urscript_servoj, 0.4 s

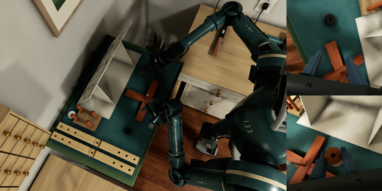R joints 83 51 -95 107 -122 42 36, 563 -148 120, 59 37 -71, 53 -85 0, 30. L joints 39 7 -44 112 9 -116 -77, 477 57 113, 50 6 -86, 74 -56 38, 52. Torso joints 468. Base. Camera 375 341 1117, 14 -34 -93, -94 -34 -2
servoj([1.4475, 0.8970, -1.6537, 1.8591, -2.1301, 0.7391, 0.6302]) # right
rq_move(184) # right
servoj([0.6767, 0.1197, -0.7660, 1.9497, 0.1623, -2.0182, -1.3485]) # left
rq_move(134) # left
set_torso([0.468])
set_base([0.000, 0.000, 0.0000])

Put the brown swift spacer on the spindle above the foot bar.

servoj([1.5100, 0.7511, -1.6585, 1.8741, -2.0392, 0.7592, 0.5683]) # right
rq_move(255) # right
servoj([0.7973, 0.2434, -0.6888, 1.8321, 0.4175, -2.0241, -0.8280]) # left
set_torso([0.469])
